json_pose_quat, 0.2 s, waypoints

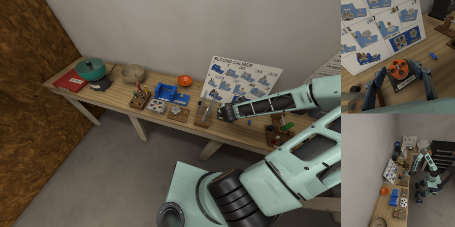R 533 -66 85, 69 -25 -67, -33 -94 0, 80. Base. Camera -10 157 677, 54 18 -82, 32 -95 0
{"arm": {"position": [0.533, -0.066, 0.085], "rotation": [0.070, 0.902, -0.155, 0.397], "gripper": 0.080}, "base": [0.000, 0.000, 0.000]}

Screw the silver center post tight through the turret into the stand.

{"arm": {"position": [0.530, -0.062, 0.128], "rotation": [0.068, 0.906, -0.150, 0.389]}}
